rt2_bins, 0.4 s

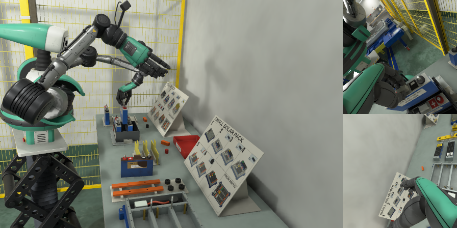R 334 -405 569, 90 24 -36, 8 -91 -41, 96, tips 15 -12 123, 21 106 124, 4 106 125, -13 107 122, -28 104 102. L 461 178 223, -7 1 -100, 96 -29 -7, 7, tips 15 -35 124, 24 -57 125, 5 -57 125, -10 -43 56, -22 -42 51. Base. Camera -162 -1240 700, 53 78 -33, 84 -54 7

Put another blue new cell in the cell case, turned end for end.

0 128 128 128 128 128 128 0 128 128 128 128 128 128 128 128 128 128 128 128 128 128 128 128 130 120 124 128 128 255 128 128 128 128 128 128 128 128 128 128 128 128 128 128 128 128 128 128
